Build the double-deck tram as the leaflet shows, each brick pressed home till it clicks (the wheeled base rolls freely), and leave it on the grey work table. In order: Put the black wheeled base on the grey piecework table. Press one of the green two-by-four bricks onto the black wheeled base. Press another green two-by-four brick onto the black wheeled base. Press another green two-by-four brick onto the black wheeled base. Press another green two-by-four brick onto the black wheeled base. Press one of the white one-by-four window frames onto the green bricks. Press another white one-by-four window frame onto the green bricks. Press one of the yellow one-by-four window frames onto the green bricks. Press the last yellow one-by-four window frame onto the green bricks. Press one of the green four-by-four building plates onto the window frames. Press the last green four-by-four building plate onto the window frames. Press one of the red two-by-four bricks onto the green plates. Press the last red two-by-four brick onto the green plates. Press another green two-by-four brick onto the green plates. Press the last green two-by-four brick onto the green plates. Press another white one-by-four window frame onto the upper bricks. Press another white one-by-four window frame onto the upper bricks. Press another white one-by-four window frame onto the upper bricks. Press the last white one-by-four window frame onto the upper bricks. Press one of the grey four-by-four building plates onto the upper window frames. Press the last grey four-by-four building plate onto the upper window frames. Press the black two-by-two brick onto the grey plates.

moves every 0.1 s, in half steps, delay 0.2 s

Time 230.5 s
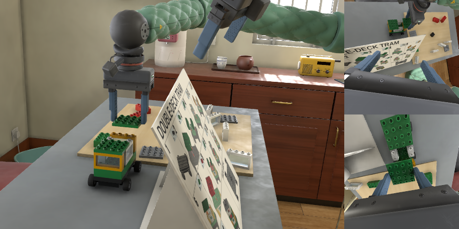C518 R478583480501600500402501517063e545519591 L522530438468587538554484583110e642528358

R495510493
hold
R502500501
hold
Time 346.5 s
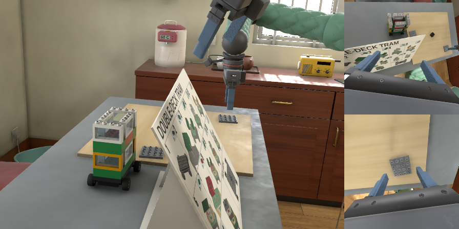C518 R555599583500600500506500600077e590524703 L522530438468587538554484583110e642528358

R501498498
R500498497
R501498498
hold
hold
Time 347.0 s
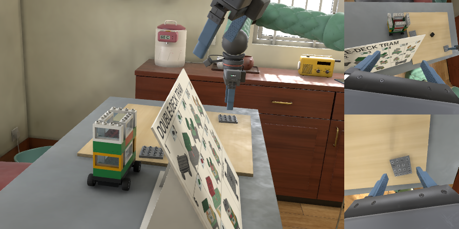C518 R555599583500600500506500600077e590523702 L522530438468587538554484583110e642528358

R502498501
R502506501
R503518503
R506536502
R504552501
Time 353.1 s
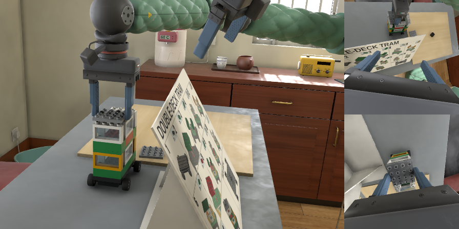C518 R472574460500600500401500517063e550519561 L522530438468587538554484583110e641528358

R503502503
R502504504
R502510504
R502518504
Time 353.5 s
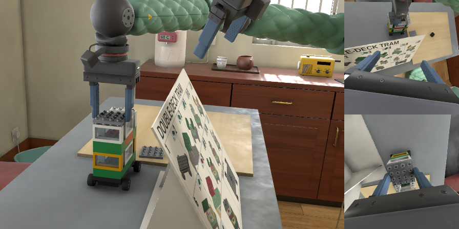C518 R472575460500600500401500517063e550520561 L522530438468587538554484583110e642528358

R503524503
R503528503
R503524503
R503522503
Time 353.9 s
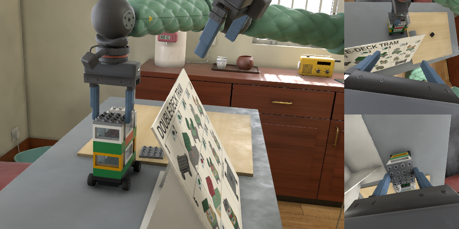C518 R472576460499600500401499517063e550521561 L522530438468587538554484583110e641528358

R503510503
R502500504
R502496504
hold
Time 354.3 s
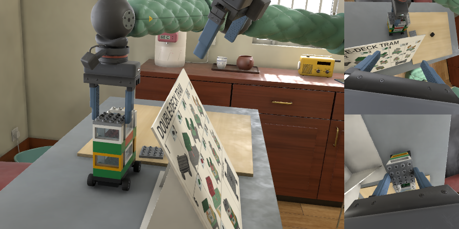C518 R472576459499600500401499517063e550521561 L522530438468587538554484583110e641528358

R506498505500500500500
hold
hold
R503496503500500500511
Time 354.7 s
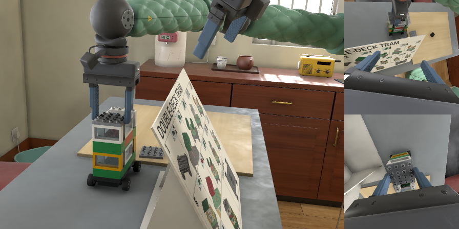C518 R472576460500600500401500517063e550521562 L522530438468587538554484583110e641528358

hold
hold
hold
hold
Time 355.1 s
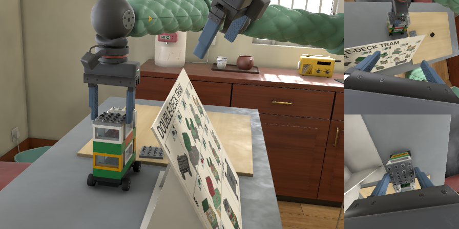C518 R472576460500600500401500517074e550521562 L522530438468587538554484583110e641528358

hold
R505478507500500500503
R507462511500504500500
R514460527500520500500
R521474543498538499500
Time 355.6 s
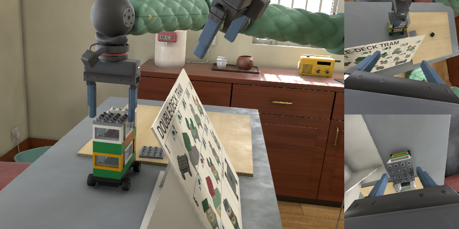C518 R472573460500600500402500517077e550520562 L522530438468587538554484583110e641528358

R522484549498552499500
R521488543500560500500
R521490538500560500500
R521492538500562500500
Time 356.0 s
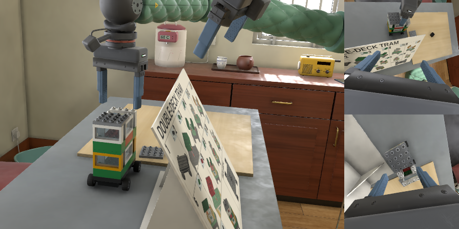C518 R476569468500600500411500545077e548515573 L522530438468587538554484583110e641528358

R521492541500562500500
R522492539500562500500
R519492539498562499500
R519492539498560499500e498492519
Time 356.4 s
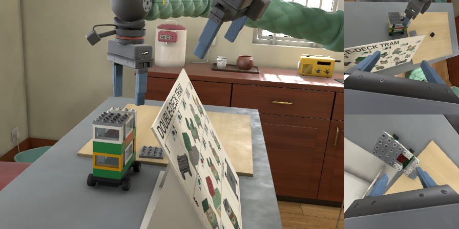C518 R480567475499600500439500579077e546512584 L522530438468587538554484583110e642528358

R519492539501562498500e500492518
R521492538501562498500e500494518
R521494538500560500500
R519492539500560500500
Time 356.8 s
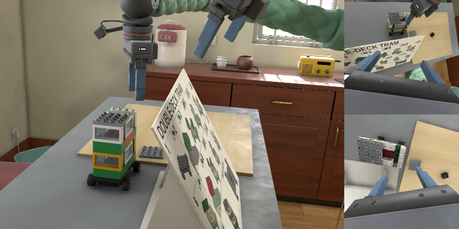C518 R484566483500600500479500598077e546508593 L522530438468587538554484583110e642528358

R521498538500562500500
R521504538500562500500
R519510536500560500500
R518514535498562499500
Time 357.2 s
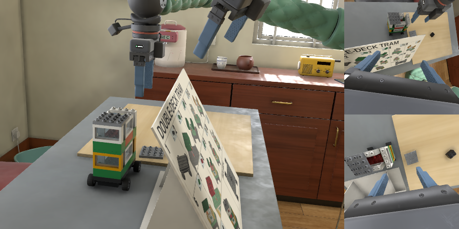C518 R488566490500600500523500597077e547505602 L522530438468587538554484583110e642528358

R516522531498562499500
R514526527500562500500
R513530521501562498500
R510532519500562500500
